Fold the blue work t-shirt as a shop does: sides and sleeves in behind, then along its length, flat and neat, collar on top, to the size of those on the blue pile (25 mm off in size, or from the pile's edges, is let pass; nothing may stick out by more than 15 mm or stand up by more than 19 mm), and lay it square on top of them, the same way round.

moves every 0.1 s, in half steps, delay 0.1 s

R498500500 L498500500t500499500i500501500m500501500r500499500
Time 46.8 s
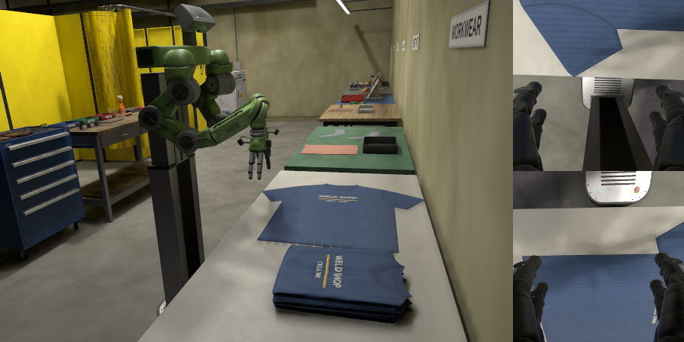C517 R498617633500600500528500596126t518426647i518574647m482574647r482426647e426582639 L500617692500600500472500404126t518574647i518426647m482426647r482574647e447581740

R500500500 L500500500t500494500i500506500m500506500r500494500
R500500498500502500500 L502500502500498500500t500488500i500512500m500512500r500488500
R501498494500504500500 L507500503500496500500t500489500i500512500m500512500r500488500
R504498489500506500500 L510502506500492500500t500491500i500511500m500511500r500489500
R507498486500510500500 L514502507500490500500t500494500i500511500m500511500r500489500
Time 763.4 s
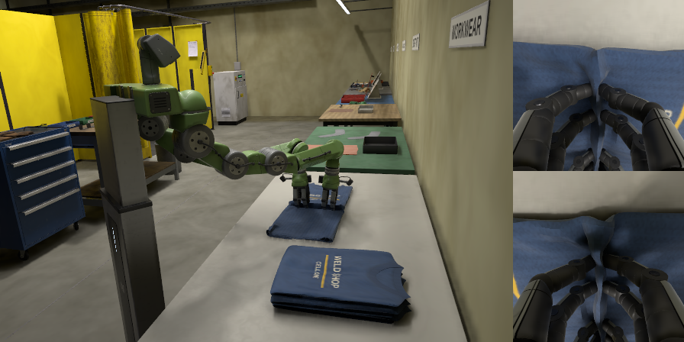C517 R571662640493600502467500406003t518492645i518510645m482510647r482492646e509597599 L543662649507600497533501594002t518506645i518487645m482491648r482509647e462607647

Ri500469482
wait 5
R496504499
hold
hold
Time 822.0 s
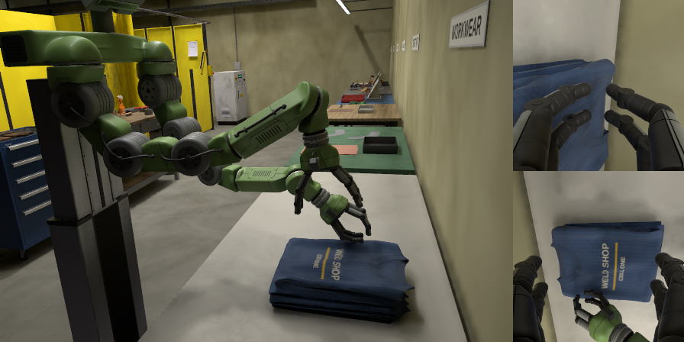C517 R540592470517598495405518524126t519426647i518574646m482574647r482426647e458559483 L574633514574564481562423484016t518516647i518483647m482484647r482516647e459592563

L498494500
hold
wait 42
R498498500t500506500i500494501m500495500r500505500
R498500500t500511500i500488501m500489500r500511500
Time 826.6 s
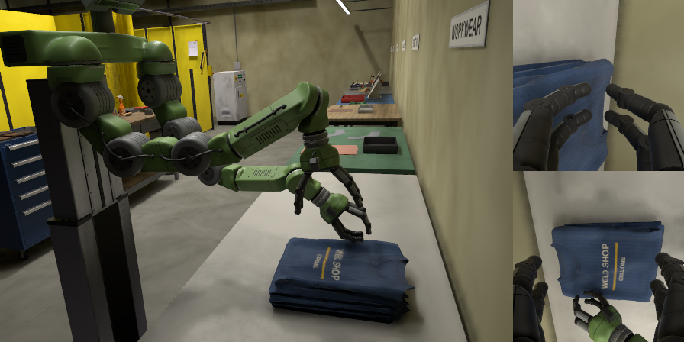C517 R540592470517598495405518524126t519426647i518574646m482574647r482426647e458559483 L574633514574564481562423484016t518516647i518483647m482484647r482516647e459592563

R500502500500500498500t500511499i500488500m500489499r500511499
R502504500499500496500t500509499i500490499m500490499r500510499
R502506500499500494500t500506499i500490499m500489499r500511499 L500498500
R504508499498500492500t500506500i500489500m500488500r500512500
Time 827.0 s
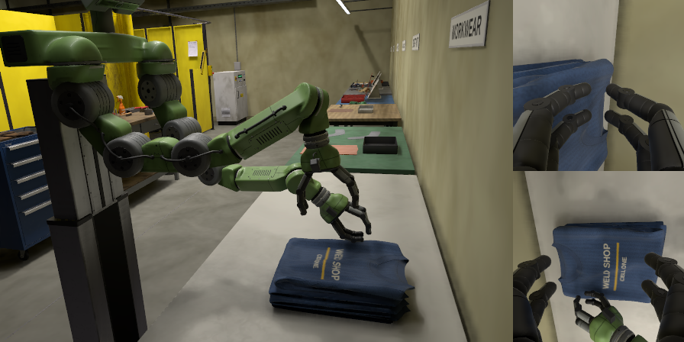C517 R541592470518598495405519524107t519438647i518561647m482561647r482439647e458560483 L574633514574564481562423484016t518516647i518483647m482484647r482516647e459592563

R506508499498500492500t500506500i500488500m500487500r500513500 L500496502
R507510496498500492500t500507500i500488500m500487500r500513500 L500498502
R508512498498500490500t500508500i500488500m500487500r500512500 L502498500
R510516498497500488500t500508500i500488500m500488500r500512500 L502498500
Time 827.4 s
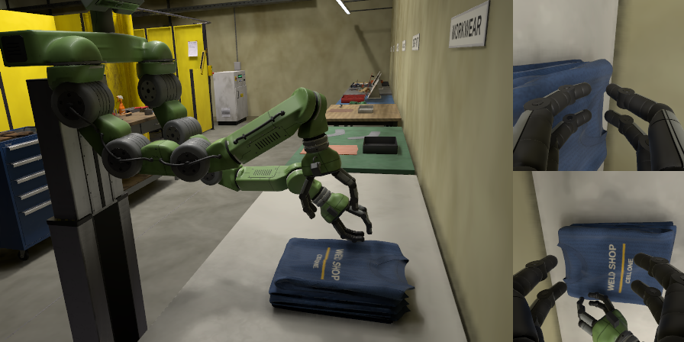C517 R543594469523597494406524524086t519446646i518547647m482547646r482453646e457563483 L575633514574564481562423484016t518516647i518483647m482484647r482516647e460591563

R512516497495500489500t500508500i500488500m500488500r500512500 L502498500
R513518495495500489500t500509500i500488500m500488500r500512500 L502498502498500500500
R513520495497500486500t500509500i500488500m500488500r500512500 L502498502
R515522495497500486500t500511500i500488500m500488500r500512500 L504496501
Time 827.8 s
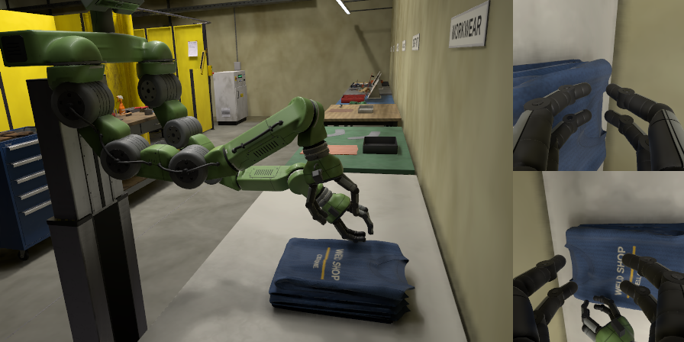C517 R546598468531595492408532523062t519456646i518534647m482533646r482467646e456568483 L576633513574564481562423484016t518516647i518483647m482484647r482516647e461591562

R516522497497500486500t500512500i500488500m500488500r500512500 L504496499
R518522496497500484500t500512500i500489500m500490500r500510500 L504496499
R517524494497500484500t500512500i500495500m500495500r500505500 L504500499
R517526494497500484500t500512500i500496500m500497500r500504500 L506498499
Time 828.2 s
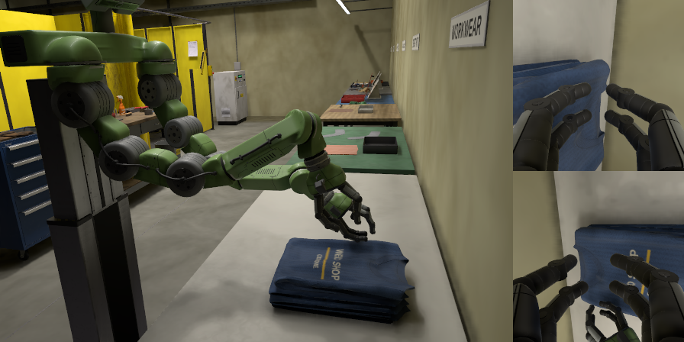C517 R550603467540591490412541523034t519470647i518520647m482519647r482480647e453573483 L577632513574564481562423484016t518516647i518483647m482484647r482516647e462590562

R519526494497500484500t500503500m500498500 L506498499
R519526494497500484500t500505498i500488496m500488496r500512496 L506496501
R519528494497500484500t500502500i500499500m500499500r500501500 L506498501
R519528494495500485500t500504500i500496499m500496499r500504499 L506498499
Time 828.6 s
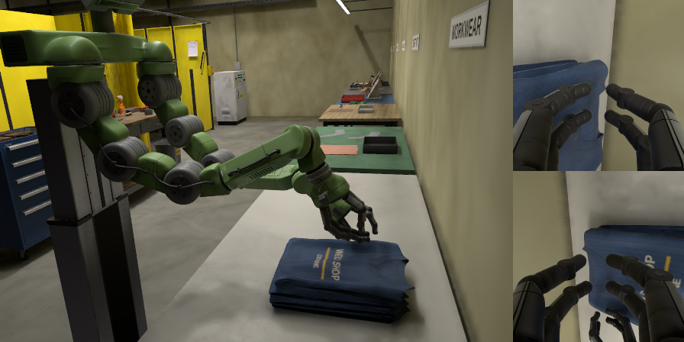C517 R555609465549586487417551521020t519479646i518515646m482515646r482486646e451578483 L579633513574564481562423484016t518516647i518483647m482484647r482516647e464588561

R521528493495500485500t500510498i500489496m500490496r500510496 L506496499
R521526495497500484500t500502500i500503501m500504501r500496501 L506498501
R521526495497500484500t500500501 L508498500
R521526493497500486500 L508498500
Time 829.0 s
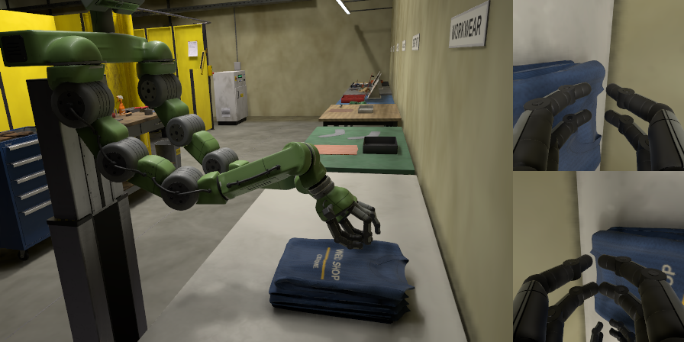C517 R560615464558580485423560520004t519487645i518507644m482507644r482493644e449582484 L581632512574564481562423484016t518516647i518483647m482484647r482516647e465587561

R521526493497500486500 L508498500
R521524493497500486500 L508500500
R519524494497500486500i500501500 L508498498
R520522496497500486500 L506498501
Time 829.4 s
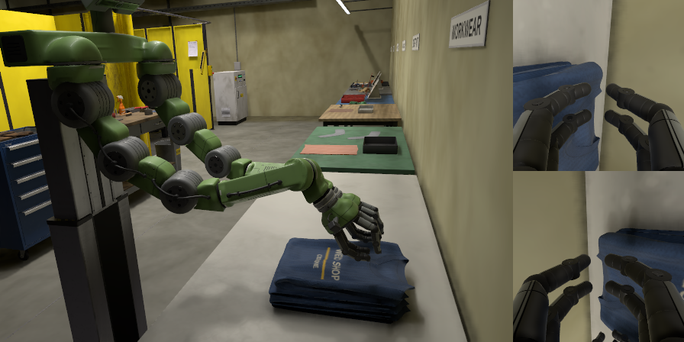C517 R566621462565574483429568518016t519484647i518515647m482516646r482484646e448584484 L583633512574564481562423484016t518516647i518483647m482484647r482516647e468585560

R518524496495500489500 L506498501
R514522497496500491500 L504498501
R509522496499500494500 L504500499
R510520498499500494500 L504498499
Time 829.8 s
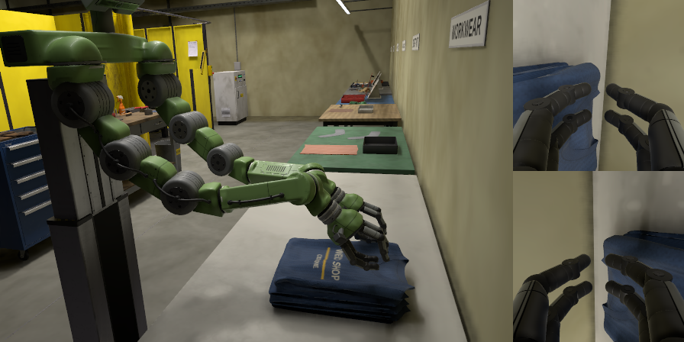C517 R570626461571568481434573517016t519484647i518516647m482516646r482484646e449584484 L585633512574564481562423484016t518516647i518483647m482484647r482516647e470583559

R506520499499500494500 L502498500500502500500
R504518499 L500502502
R502516500500500498500 L500502502
R502514500500500498500 L500502500
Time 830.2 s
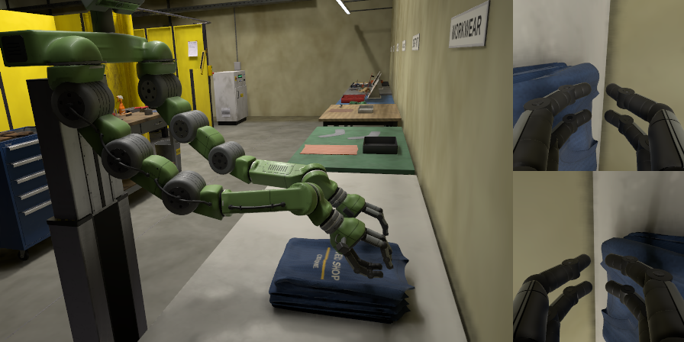C517 R572631460573565481437576516016t519484647i518516647m482516646r482484646e449584483 L586633511574564480562423484016t518516647i518483647m482484647r482516647e471581559

R500516500500500498500 L498502500
R500508500 L498502500
R498506500
R498502500 L497500503
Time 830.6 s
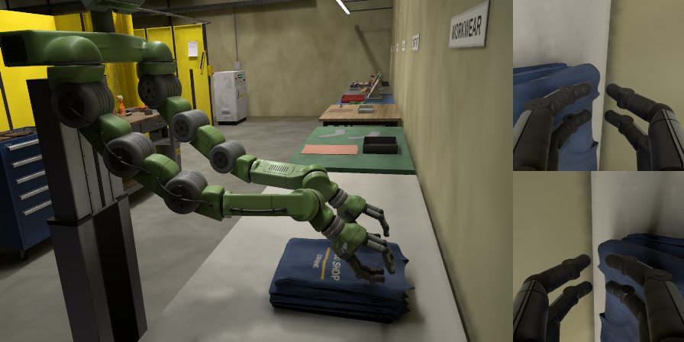C517 R573634460574565481437576516016t519484647i518516647m482516646r482484646e450584483 L587634511574564480562423484016t518516647i518483647m482484647r482516647e472580558

L497498503
R496498501
hold
hold
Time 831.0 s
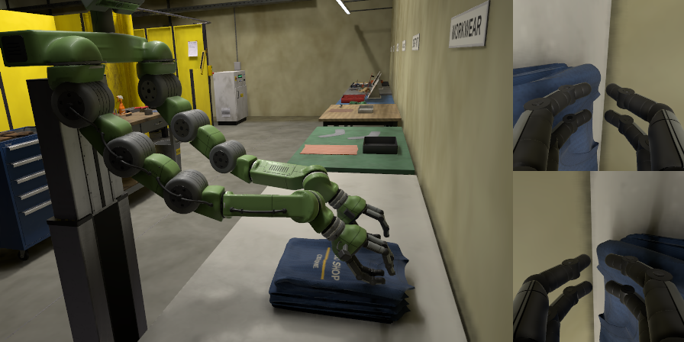C517 R573634460574565481437576516016t519484647i518516647m482516646r482484646e451583483 L587635511574564480562423484016t518516647i518483647m482484647r482516647e472580558

hold
R498500502 L496500501500498500500
R498502502500500498500 L496502501
R497506503 L496504501
R496508501 L496506501
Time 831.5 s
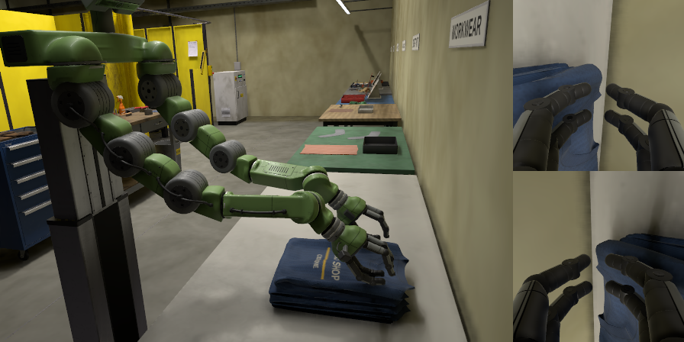C517 R573635460574564481438577516016t519484647i518516647m482516646r482484646e451583483 L587635511574564481563424484016t518516647i518483647m482484647r482516647e472580558

R496510501 L497510503
R498510500 L497510503
R498510500 L497510503
R496508501 L496510501
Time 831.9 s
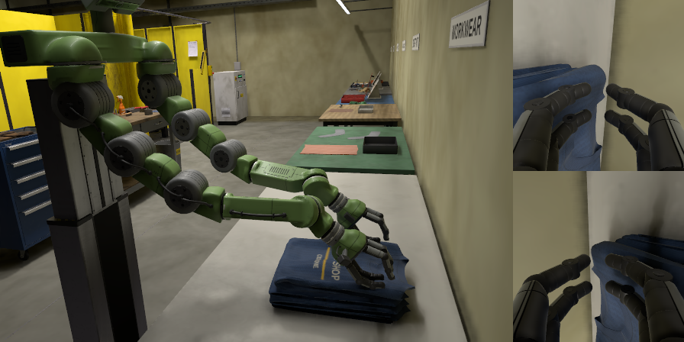C517 R573638460574564481438577516016t519484647i518516647m482516646r482484646e451583483 L587637511574564481562423484016t518516647i518483647m482484647r482516647e472580558

R496510501 L496510501
R496510501 L498506500
R496508501 L497510503
R496508501 L497510503
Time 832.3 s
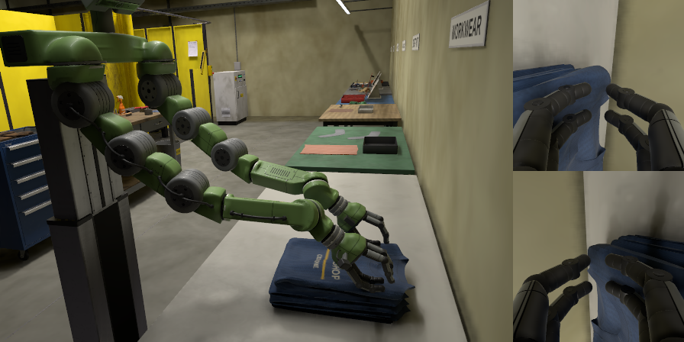C517 R573640460574564481438577516016t519484647i518516647m482516646r482484646e451583483 L587640511574564481562423484016t518516647i518484647m482484647r482516647e473578557

R498508500 L497506503
R498506500 L497504503
hold
hold
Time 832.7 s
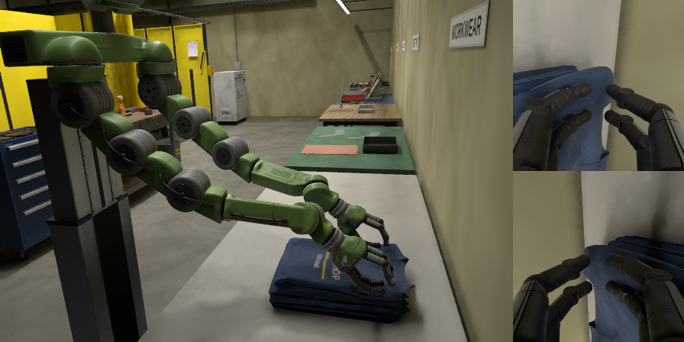C517 R574642460575564481438577516016t519484647i518516646m482516646r482484646e452582483 L587642511574564481562424484015t518516647i518484647m482484647r482516647e474577557

hold
L496496501
R497496503 L496494501
R497490503 L496490501
R496486501 L495488503
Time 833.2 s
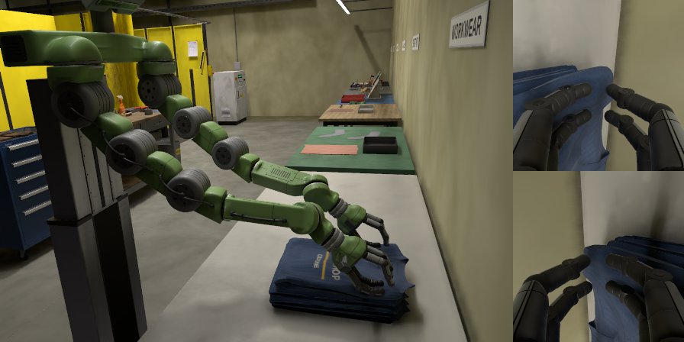C517 R573642460574564481438577516016t519484647i518516646m482516646r482484646e452582483 L587642511574564481563424484015t518516647i518485647m482484647r482516647e474577557

R496484501500500500500 L495484503502500498500
R496482501 L497480503i500499500
R496480501 L494478501
R494478501 L492478502
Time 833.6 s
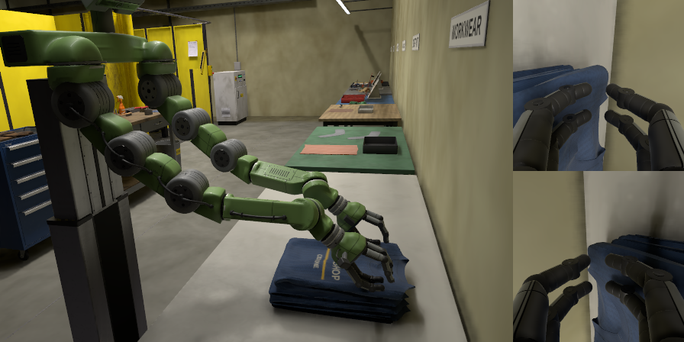C517 R573639460574564481438577516016t519484647i518516646m482516646r482484646e451583483 L587639511575564481562423484016t518516647i518484647m482484647r482516647e473579557

R491476504 L486476503500502500500
R487478505 L479478505
R483484506 L473484506500500500500
R481488506 L469488507
